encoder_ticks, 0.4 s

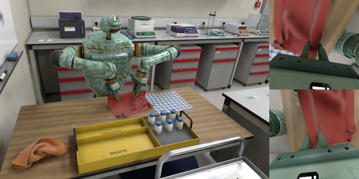R joints 119 26 -103 101 -95 79 -54, 514 -35 850, -6 26 -97, 98 21 0, 24. L joints 120 42 -103 119 -105 78 -24, 482 106 851, 5 -26 -96, -98 -22 1, 26. Torso joints 167. Base. Camera 1590 -311 1462, -84 31 -44, 32 94 5
3404,2341,872,3197,962,2949,1438,24,3416,2524,871,3405,851,2935,1780,26,167,0,0,2048

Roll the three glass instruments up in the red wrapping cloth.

3414,2344,878,3197,969,2960,1435,21,3427,2523,880,3403,863,2946,1774,23,167,0,0,2048
